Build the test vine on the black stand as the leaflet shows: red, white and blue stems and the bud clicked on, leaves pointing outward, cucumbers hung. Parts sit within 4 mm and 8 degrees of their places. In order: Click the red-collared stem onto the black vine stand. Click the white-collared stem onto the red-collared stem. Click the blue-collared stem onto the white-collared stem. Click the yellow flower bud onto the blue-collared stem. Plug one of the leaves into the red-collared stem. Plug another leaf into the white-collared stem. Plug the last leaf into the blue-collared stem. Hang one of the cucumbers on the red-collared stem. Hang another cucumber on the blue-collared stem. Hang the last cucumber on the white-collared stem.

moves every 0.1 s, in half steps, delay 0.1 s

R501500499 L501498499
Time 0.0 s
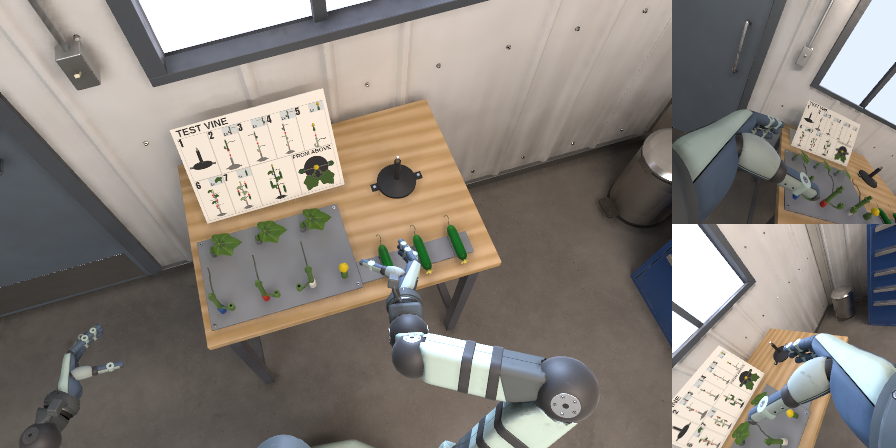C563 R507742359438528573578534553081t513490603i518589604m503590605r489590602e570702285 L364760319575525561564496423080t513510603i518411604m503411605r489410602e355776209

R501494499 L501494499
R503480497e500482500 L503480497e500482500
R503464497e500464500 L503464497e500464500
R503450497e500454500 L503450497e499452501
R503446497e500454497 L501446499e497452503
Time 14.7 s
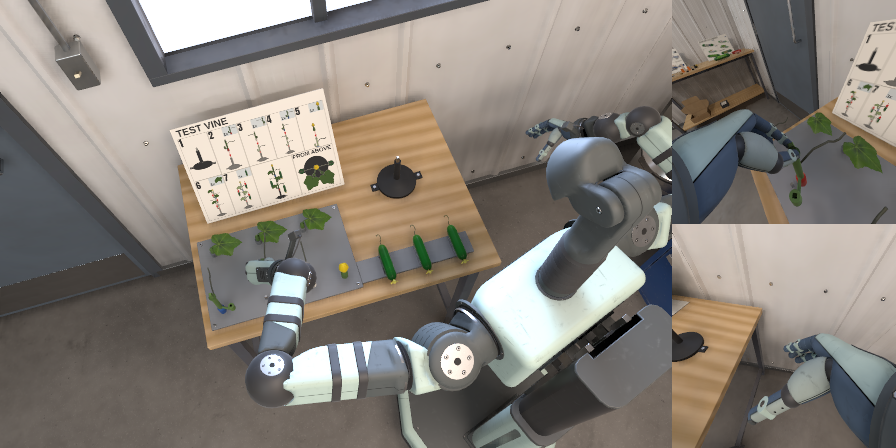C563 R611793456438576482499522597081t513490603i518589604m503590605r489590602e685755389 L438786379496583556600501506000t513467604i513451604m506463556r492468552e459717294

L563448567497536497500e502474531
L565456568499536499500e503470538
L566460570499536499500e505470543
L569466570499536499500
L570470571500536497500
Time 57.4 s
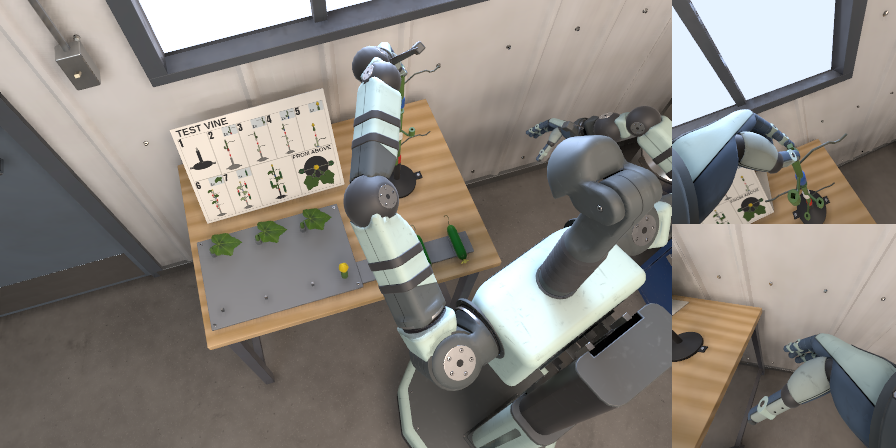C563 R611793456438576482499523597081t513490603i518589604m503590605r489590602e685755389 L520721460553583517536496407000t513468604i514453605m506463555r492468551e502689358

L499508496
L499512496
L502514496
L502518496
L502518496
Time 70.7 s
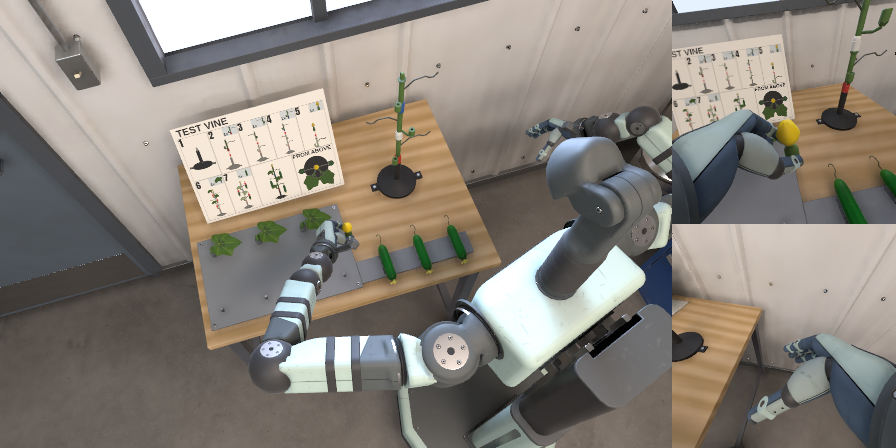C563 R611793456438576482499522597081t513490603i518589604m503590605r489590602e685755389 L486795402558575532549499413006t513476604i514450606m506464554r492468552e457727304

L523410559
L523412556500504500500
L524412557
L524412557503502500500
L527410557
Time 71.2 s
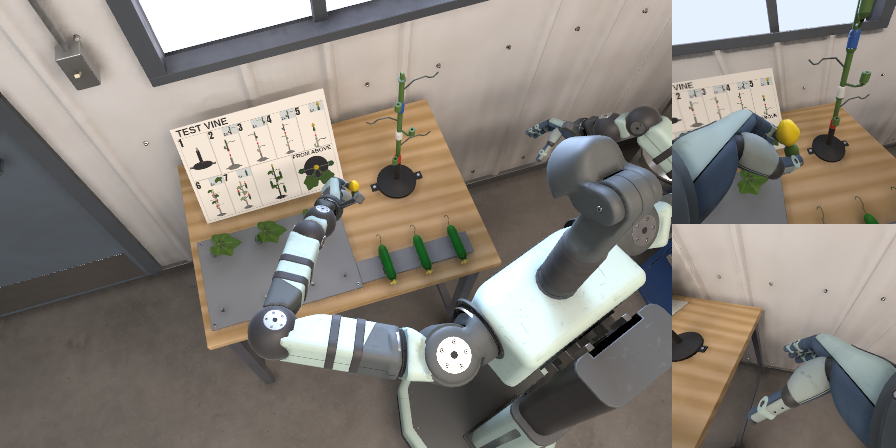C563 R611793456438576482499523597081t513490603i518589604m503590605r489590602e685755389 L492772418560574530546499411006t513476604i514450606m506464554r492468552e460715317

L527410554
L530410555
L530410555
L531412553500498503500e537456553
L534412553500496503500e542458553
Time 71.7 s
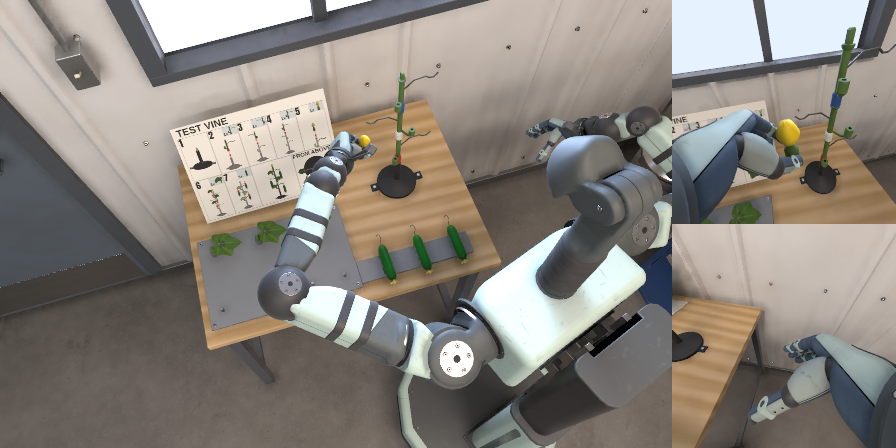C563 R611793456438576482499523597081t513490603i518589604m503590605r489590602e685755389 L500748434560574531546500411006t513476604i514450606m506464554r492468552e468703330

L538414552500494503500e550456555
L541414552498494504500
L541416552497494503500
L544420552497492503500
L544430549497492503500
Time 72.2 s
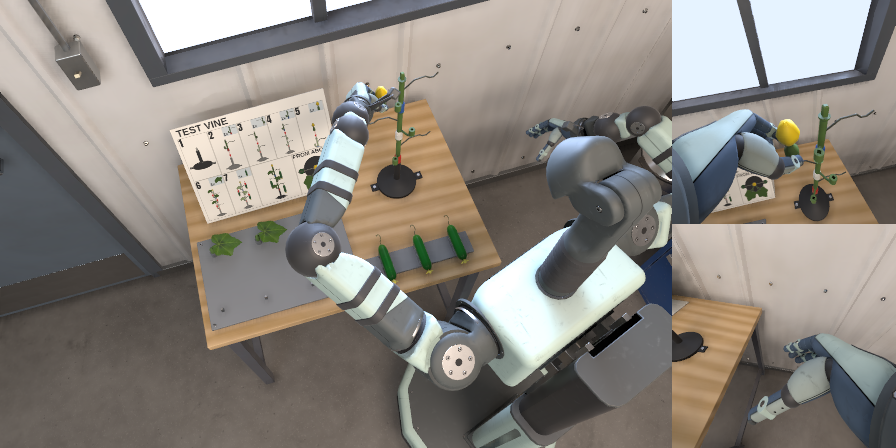C563 R611793456438576482499523597081t513490603i518589604m503590605r489590602e685755389 L510726448556576532550499413006t513476604i514450606m506464554r492468552e483690344

L543442545497492503500
L537458536497494503500
L529474525497494503500
L518488513
L508496506
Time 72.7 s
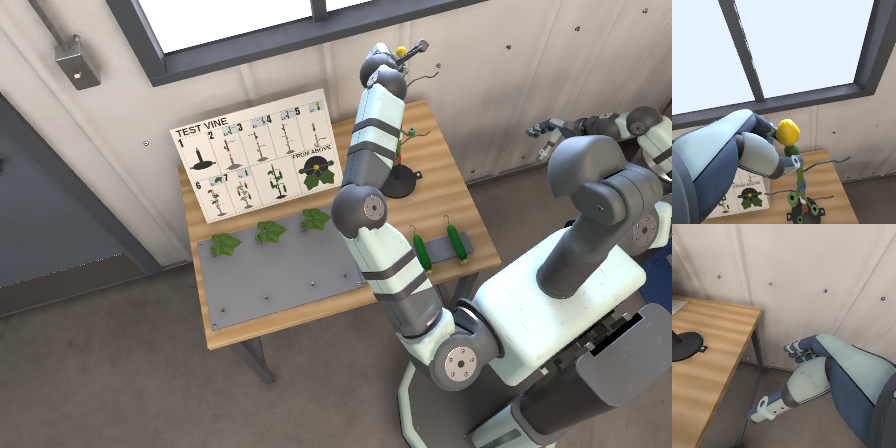C563 R611793456438576482499523597081t513490603i518589604m503590605r489590602e685755389 L520715459552579533555498417006t513476604i514450606m506464554r492468552e499685353

L501500501
hold
hold
hold
hold
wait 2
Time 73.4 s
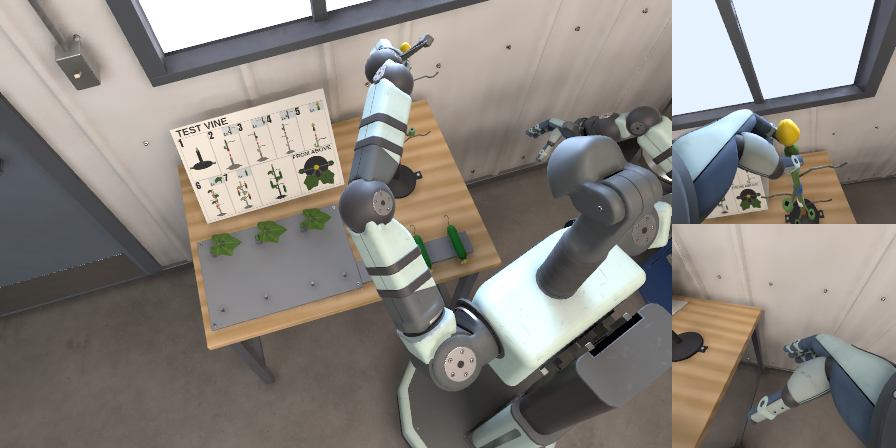C563 R611793456438576482499523597081t513490603i518589604m503590605r489590602e685755389 L521715460552579533555498417006t513476604i514450606m506464554r492468552e500686354

hold
hold
L499498493
hold
L497498494
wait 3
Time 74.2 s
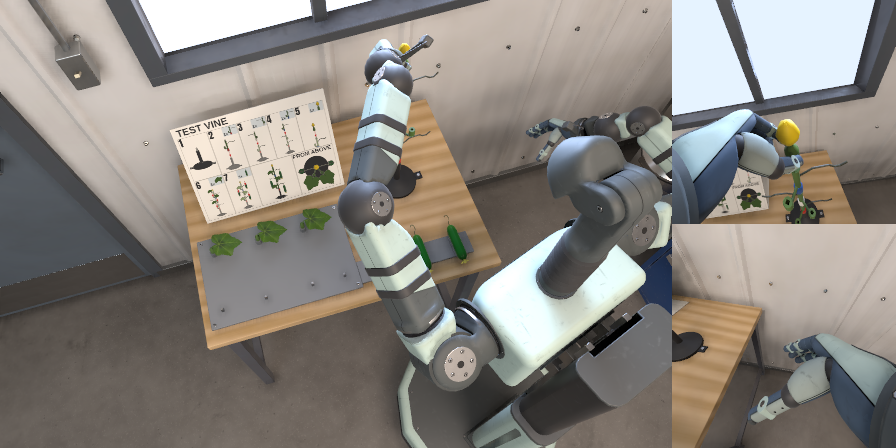C563 R611793456438576482499523597081t513490603i518589604m503590605r489590602e685755389 L520715460552579533555498417006t513476604i514450606m506464554r492468552e499686354

L497500497497500500500
L496500498
L497500500497498500500
L499502499
L499504496
L499504496
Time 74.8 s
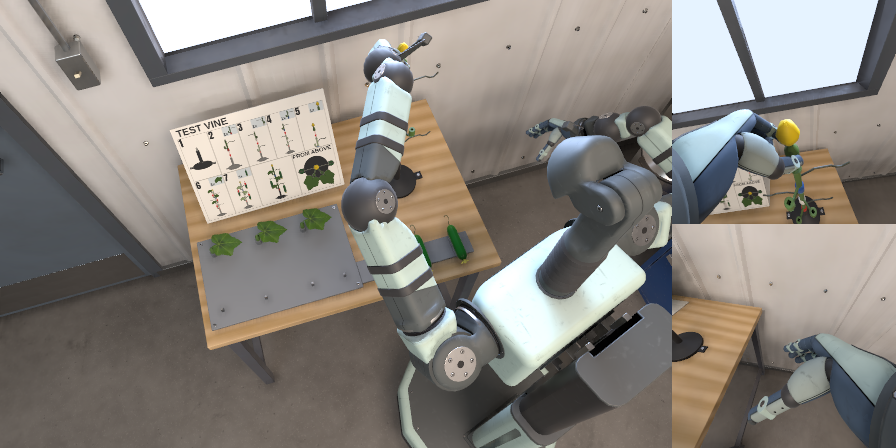C563 R611793456438576482499523597081t513490603i518589604m503590605r489590602e685755389 L520716460552579532556496417006t513476604i514450606m506464554r492468552e501686355

L499506496
L500506497
L500506497
L502506496
L500504494
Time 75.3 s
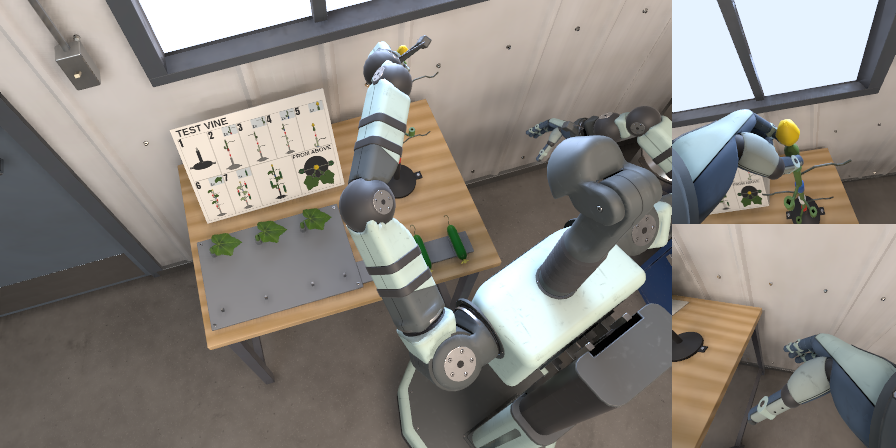C563 R611793456438576482499523597081t513490603i518589604m503590605r489590602e685755389 L520718460552579532556496417006t513476604i514450606m506464554r492468552e500687355

L499502496
hold
hold
hold
L500502494t501486496i502514495m500500507r500498503
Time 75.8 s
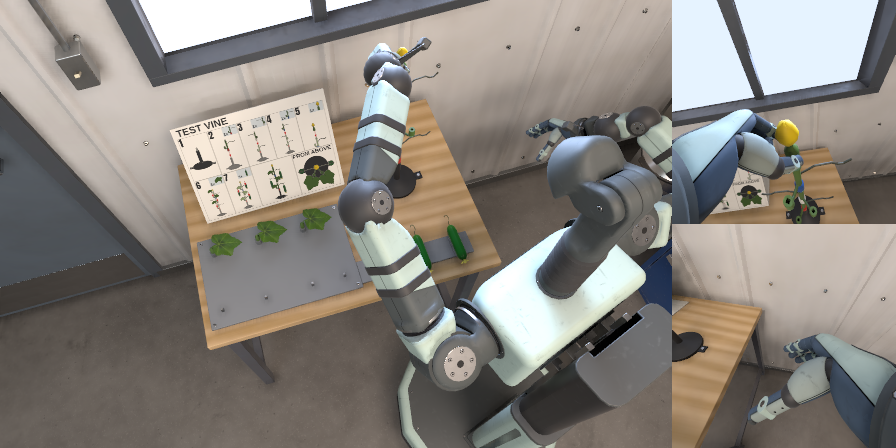C563 R611793456438576482499523597081t513490603i518589604m503590605r489590602e685755389 L520718460552579532556496417006t513476604i514450606m506464554r492468552e499687355

L500506494t503473489i505527487m500500505r500498501
L499510496t505462481i508536477m500499501r500499499
L499514496t505463481m500500497
L499514496r500500498
L499510496m500500497r500500498
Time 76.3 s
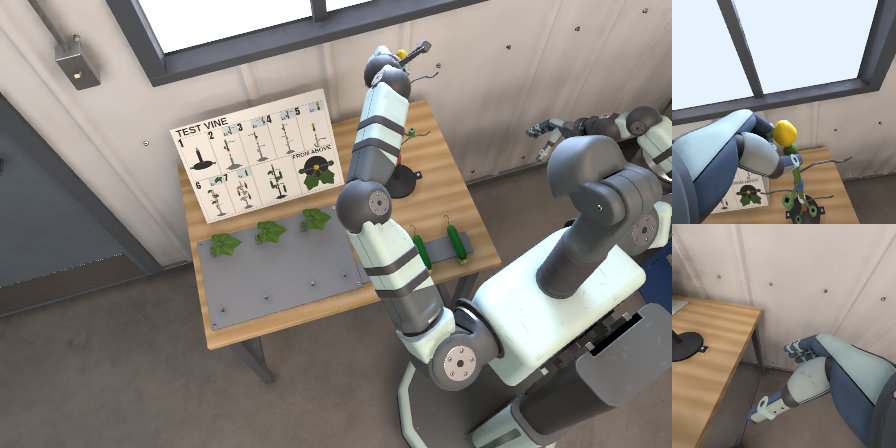C563 R611793456438576482499523597081t513490603i518589604m503590605r489590602e685755389 L520721460552579532556497417004t513474604i513451605m506463556r492467552e498688354

Lr500500498
hold
Lm500499499r500499498
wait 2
L499504496
L499508496m500500499r500499499
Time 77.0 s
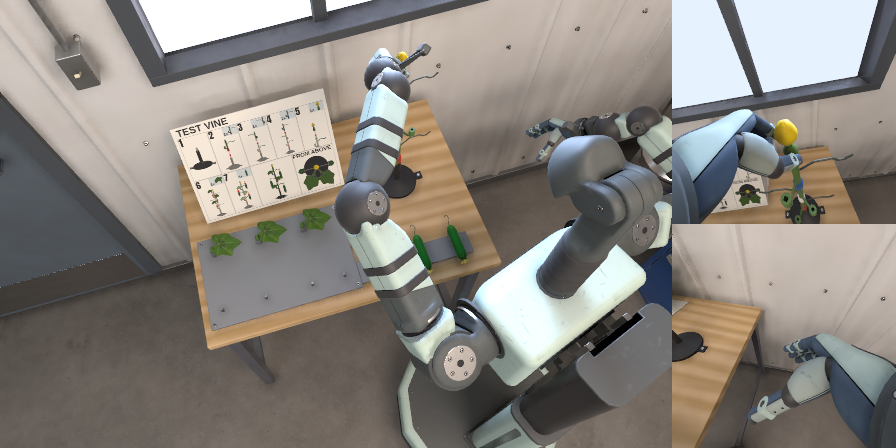C563 R611793456438576482499523597081t513490603i518589604m503590605r489590602e685755389 L520722460552579532556496417005t513474604i513451605m506462553r492466548e498688355

L499512496
L499518496
L499526496
L497532497r500499499
L497534497
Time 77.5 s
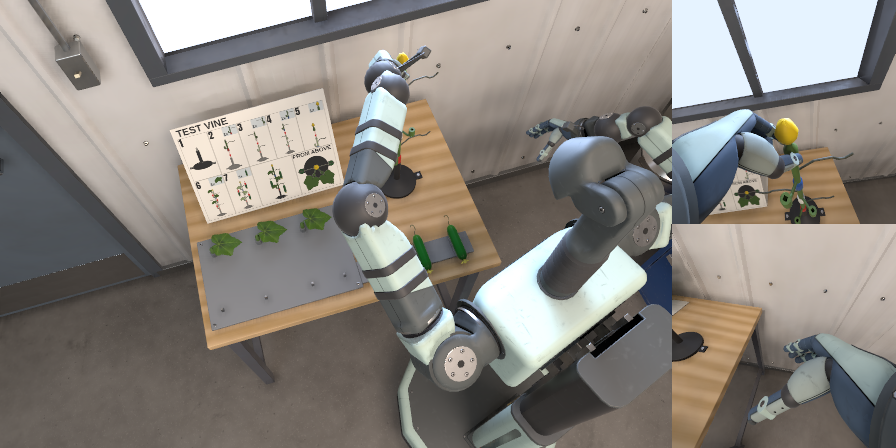C563 R611793455438576482499522597081t513490603i518589604m503590605r489590602e685755389 L520723460552579533556498417005t514474604i514451605m506462553r492465547e496689354

L497536497
hold
hold
L493514493
L482494487i506527481
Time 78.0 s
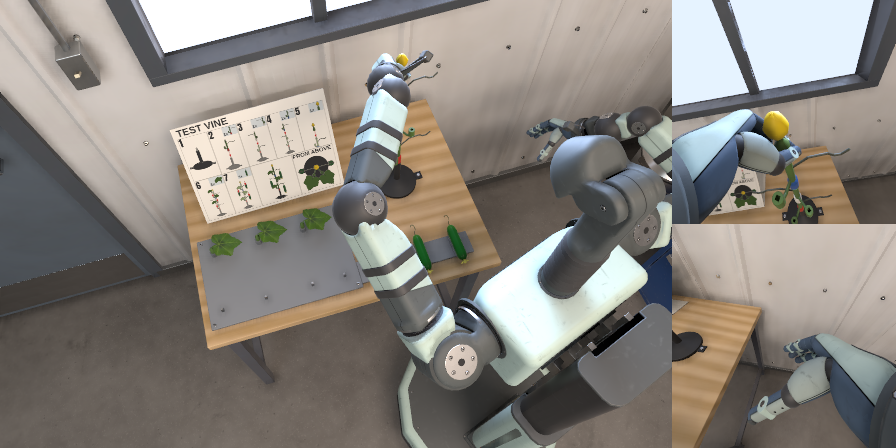C563 R612794456438576482499523597081t513490603i518589604m503590605r489590602e685755390 L522727461552579532555497417000t519465601i515459603m506462552r492464547e496690355

L482484487t499474485
L482476490
L482470490i506528480
L482468487t500473484i506529480
L482468487
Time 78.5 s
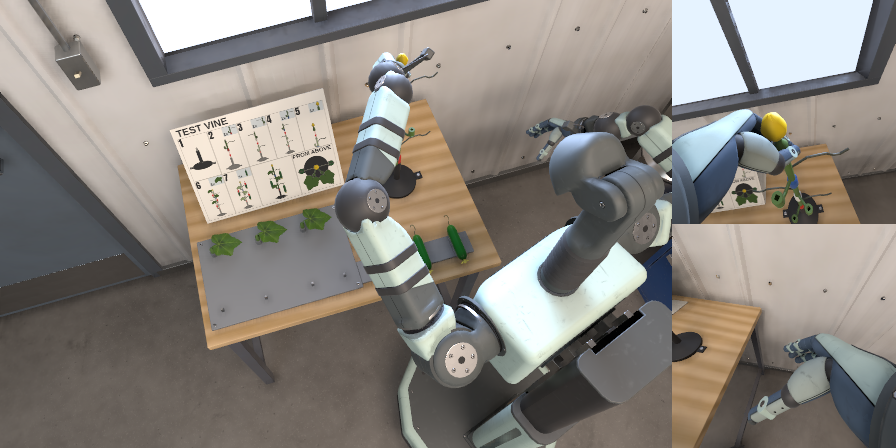C563 R612793456438576482499523597081t513490603i518589604m503590605r489590602e685755389 L522726461552580531555496417000t517465602i515458603m506462552r492464547e497689355

L480474488501498499500t500473484
hold
hold
L496498493500500500500t499475485i507529479
hold
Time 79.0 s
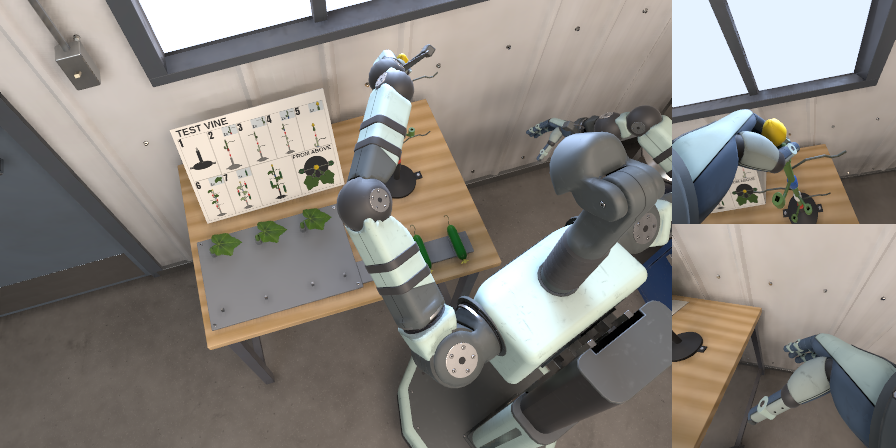C563 R612793456438576482499523597081t513490603i518589604m503590605r489590602e685755389 L522724461552580530555496416000t520462601i515459604m506462552r492464547e498688355

hold
L492496491i507530479
Lt496478486
hold
L499498493500500500500t496477486
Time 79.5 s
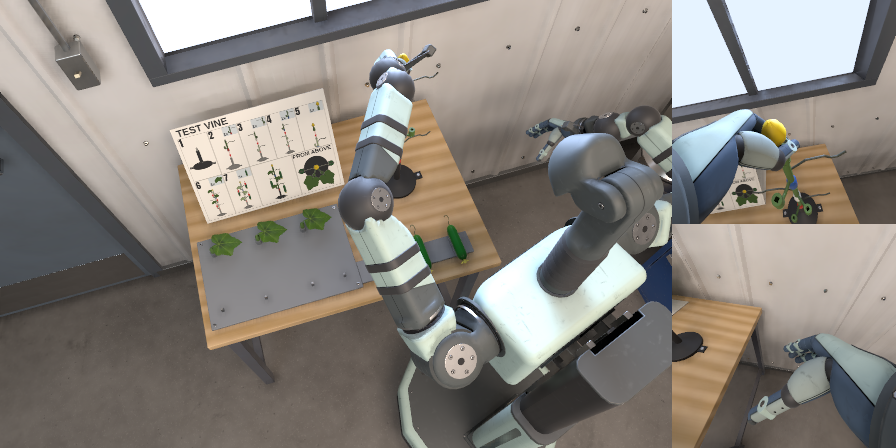C563 R611793456438576482499523597081t513490603i518589604m503590605r489590602e685755389 L523724461552580530554495416000t522460600i515460603m506462552r492464547e499688356

Lt496478485
Li506528479
hold
Lt496479485i506528480
Lt498487491i503518489
Lt500500498i499502500
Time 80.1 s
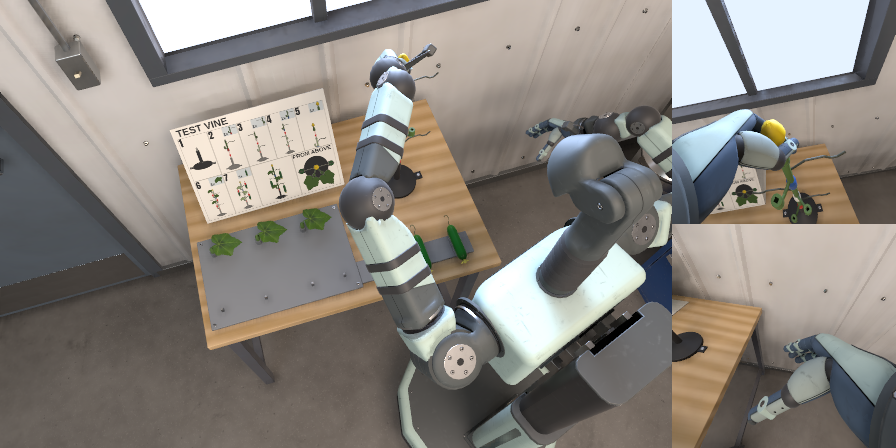C563 R611793456438576482499523597081t513490603i518589604m503590605r489590602e685756389 L523725462552580529554495416000t523457598i515462602m506462552r492464547e500689356

Lt501505500i498496502
Lt500506501i498496502
Li498498501
Li499500500
Lt499504501i499500498
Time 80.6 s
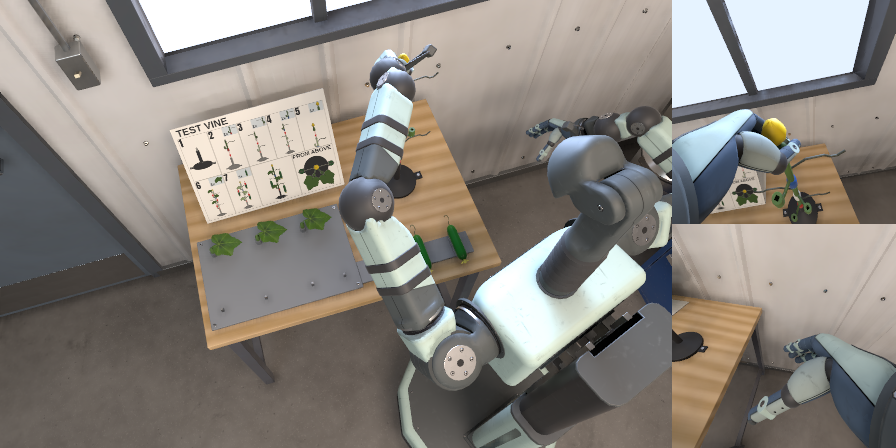C563 R611793456438576482499523597081t513490603i518589604m503590605r489590602e685756389 L523724461552580529554496416000t524462598i513454606m506462552r492464547e499688356

Lt496510504i499493498m500501504r500501503
L497498494t493516505i498484498m500501506r500502505
Lt492517504i498479498m500501504r500502507
Lt494512502i499486500m500502504
Lt496506501i500495502m499500504r500500503
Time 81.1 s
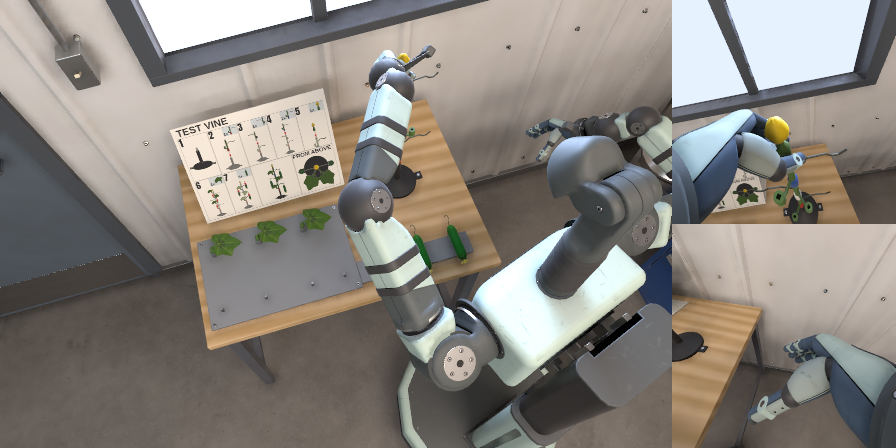C563 R611793456438576482499522597081t513490603i518589604m503590605r489590602e685755389 L522724461552580530555495416018t516481603i512436603m506464558r492466553e499689356

L496494496t497503501i500501503m499499504r500500502
L482482490501498499500
L468468484504496499500i501503500
L467460479
L469458479
